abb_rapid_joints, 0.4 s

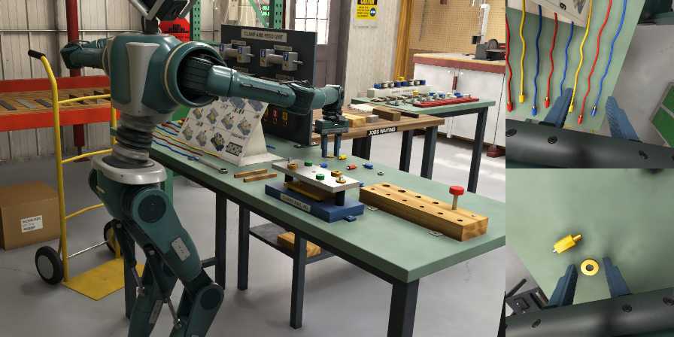R joints 76 21 -78 52 -106 87 129, 608 -199 14, 0 -3 -100, -99 17 -1, 40. L joints 101 108 -81 139 -77 106 -58, 227 392 181, 0 0 -100, -100 0 0, 50. Torso joints 419. Base. Camera -752 -1573 506, 57 77 -28, 81 -59 3
T_ROB_R: MoveAbsJ [75.6,21.3,-78.3,51.7,-106.0,87.3,129.4], vmax, fine, tool0;
T_ROB_R: g_MoveTo 39.5;
T_ROB_L: MoveAbsJ [101.3,107.6,-80.6,138.7,-76.6,106.1,-57.6], vmax, fine, tool0;
T_ROB_L: g_MoveTo 49.7;
Set_torso [419.0];
Set_base [0.0,0.0,0.0];

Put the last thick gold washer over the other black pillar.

T_ROB_R: MoveAbsJ [75.6,21.3,-78.3,51.9,-106.0,87.3,129.5], vmax, fine, tool0;
T_ROB_R: g_MoveTo 0.0;
Set_base [0.0,-0.1,0.0];
